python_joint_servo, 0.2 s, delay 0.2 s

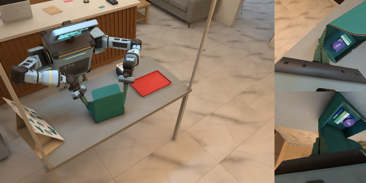R joints 140 36 -119 122 -114 53 63, 518 -103 1003, 54 22 -81, -52 85 -11, 2. L joints 110 54 -83 106 84 -58 -4, 575 195 1004, 41 -41 -81, -81 -57 -12, 2. Torso joints 430. Base. Camera 1580 -467 2178, -57 44 -70, 58 81 4
right.servo_j([2.451, 0.627, -2.072, 2.126, -1.997, 0.927, 1.107])
right.gripper.move(0.002)
left.servo_j([1.923, 0.943, -1.457, 1.851, 1.467, -1.021, -0.067])
left.gripper.move(0.002)
torso.move(0.430)
base.move(0.000, 0.000, 0.000)

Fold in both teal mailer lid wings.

right.servo_j([2.427, 0.536, -2.027, 2.125, -2.040, 1.083, 1.431])
right.gripper.move(0.000)
left.servo_j([1.936, 0.924, -1.480, 1.971, 1.249, -1.070, 0.413])
left.gripper.move(0.000)
